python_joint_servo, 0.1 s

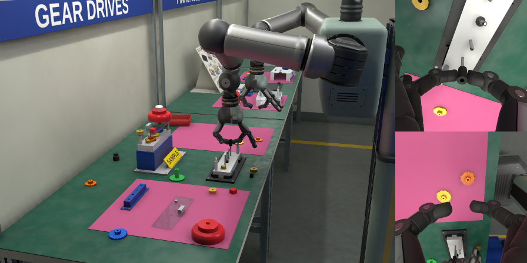R joints 122 68 -125 133 -79 5 -28, 381 -327 136, 0 0 -100, -100 0 0, 22, tips 0 -21 128, 23 103 129, 0 19 131, -23 100 131. L joints 102 2 -111 101 -66 9 27, 425 -50 75, -3 -1 -100, 95 31 -3, 8, tips 0 15 129, 23 -82 143, 0 -10 130, -23 -82 143. Torso joints 719. Base. Camera 115 1469 642, 26 -91 -32, -96 -27 -1
right.servo_j([2.137, 1.189, -2.179, 2.328, -1.376, 0.088, -0.484])
right.gripper.move(0.022)
right.move_thumb(0.000, -0.021, 0.128)
right.move_index(0.023, 0.103, 0.129)
right.move_middle(0.000, 0.019, 0.131)
right.move_ring(-0.023, 0.100, 0.131)
left.servo_j([1.773, 0.033, -1.945, 1.765, -1.160, 0.159, 0.466])
left.gripper.move(0.008)
left.move_thumb(0.000, 0.015, 0.129)
left.move_index(0.023, -0.082, 0.143)
left.move_middle(0.000, -0.010, 0.130)
left.move_ring(-0.023, -0.082, 0.143)
torso.move(0.719)
base.move(0.000, 0.000, 0.000)

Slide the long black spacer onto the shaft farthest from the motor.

right.move_thumb(0.000, -0.021, 0.129)
right.move_index(0.023, 0.102, 0.130)
right.move_ring(-0.023, 0.103, 0.128)
left.servo_j([1.769, 0.032, -1.949, 1.762, -1.157, 0.154, 0.464])
left.gripper.move(0.000)
left.move_thumb(0.000, 0.013, 0.128)
left.move_middle(0.000, -0.006, 0.128)
left.move_ring(-0.023, -0.082, 0.144)
